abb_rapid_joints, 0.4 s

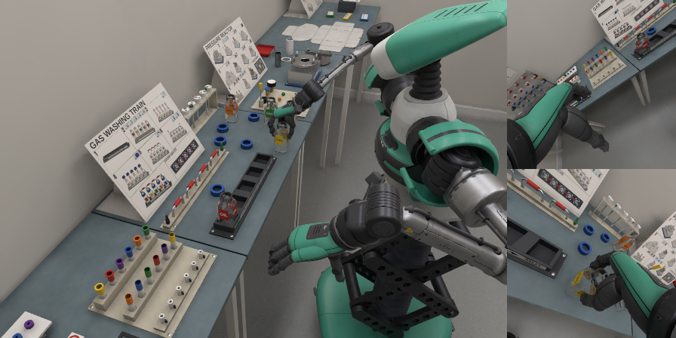R joints 68 103 -82 140 39 -61 81, 377 -368 75, 0 0 -100, 90 -43 0, 44, tips 15 17 124, 24 76 125, 7 76 125, -10 41 58, -21 40 53. L joints 109 107 -74 116 105 -79 -8, 378 432 298, -1 0 -100, -94 34 1, 96, tips 15 12 123, 21 -106 124, 4 -106 125, -13 -107 122, -28 -104 102. Torso joints 238. Base. Camera 469 911 908, 1 -79 -62, -100 0 -2
T_ROB_R: MoveAbsJ [68.1,102.6,-81.9,140.1,38.8,-61.0,81.3], vmax, fine, tool0;
T_ROB_R: g_MoveTo 44.2;
T_ROB_R: Set_thumb [14.8,17.0,124.4];
T_ROB_R: Set_index [23.6,76.1,125.1];
T_ROB_R: Set_middle [6.6,76.4,125.0];
T_ROB_R: Set_ring [-9.6,40.5,58.0];
T_ROB_R: Set_little [-21.4,40.4,53.0];
T_ROB_L: MoveAbsJ [108.6,106.9,-74.5,116.0,104.9,-78.6,-8.3], vmax, fine, tool0;
T_ROB_L: g_MoveTo 96.0;
T_ROB_L: Set_thumb [15.1,12.0,123.1];
T_ROB_L: Set_index [21.1,-105.7,124.2];
T_ROB_L: Set_middle [4.0,-106.3,125.3];
T_ROB_L: Set_ring [-12.5,-106.8,121.6];
T_ROB_L: Set_little [-28.1,-104.4,102.2];
Set_torso [237.7];
Set_base [0.0,0.0,0.0];

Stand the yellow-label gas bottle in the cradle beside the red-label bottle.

T_ROB_R: MoveAbsJ [72.3,95.6,-73.1,141.4,48.6,-73.5,78.9], vmax, fine, tool0;
T_ROB_R: g_MoveTo 29.3;
T_ROB_R: Set_thumb [17.1,46.2,117.2];
T_ROB_R: Set_index [22.0,62.1,122.2];
T_ROB_R: Set_middle [6.1,62.2,120.9];
T_ROB_R: Set_ring [-10.6,41.5,56.0];
T_ROB_R: Set_little [-21.4,41.4,51.0];
T_ROB_L: MoveAbsJ [108.6,106.7,-74.6,115.9,104.8,-78.6,-8.3], vmax, fine, tool0;
Set_base [0.0,-0.1,0.0];
